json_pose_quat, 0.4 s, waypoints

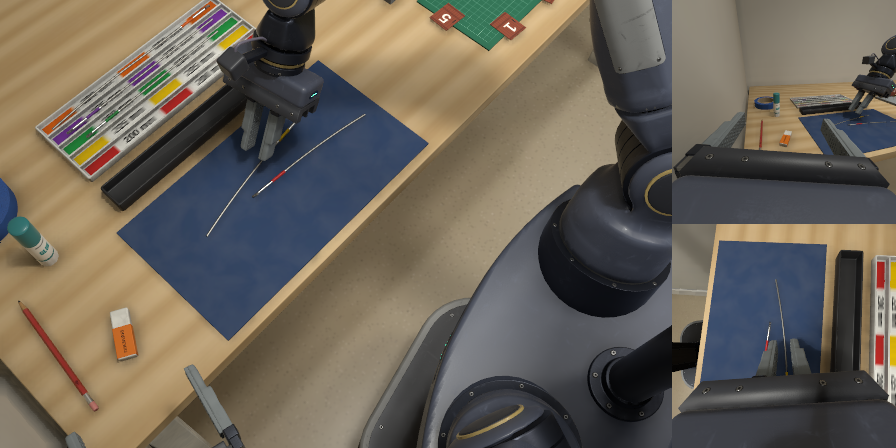R 509 -14 849, 2 47 -88, 100 -4 0, 18. L 398 336 941, 90 -43 -7, -43 -90 -7, 110. Camera 178 339 1612, 22 -37 -90, -85 -52 0
{"right": {"position": [0.509, -0.014, 0.849], "rotation": [0.169, -0.699, -0.673, -0.174], "gripper": 0.018}, "left": {"position": [0.398, 0.336, 0.941], "rotation": [0.125, 0.708, -0.186, 0.670], "gripper": 0.110}}

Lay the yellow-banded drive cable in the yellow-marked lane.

{"right": {"position": [0.509, -0.013, 0.820]}, "left": {"position": [0.398, 0.336, 0.942], "rotation": [0.125, 0.707, -0.186, 0.670]}}
